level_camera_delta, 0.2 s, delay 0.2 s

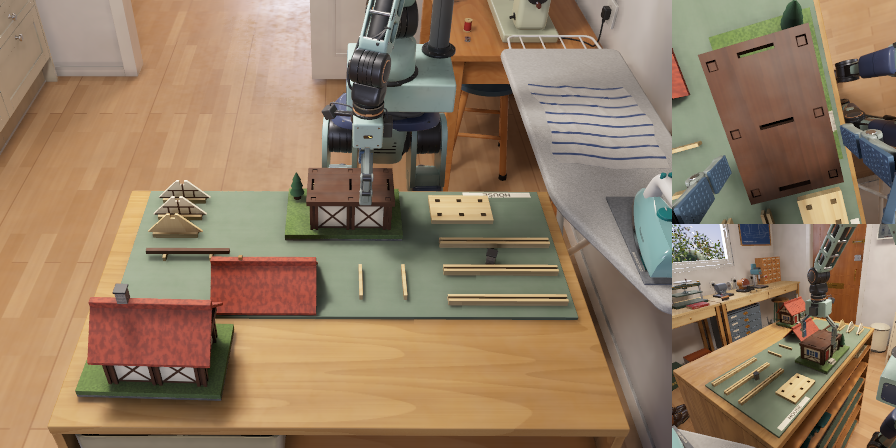R 61 951 1232, -1 100 1, 1 -1 100, 134. Base. Camera 1069, 0 66 75, 100 0 0

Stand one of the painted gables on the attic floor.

R500489500500500500500 B500500500
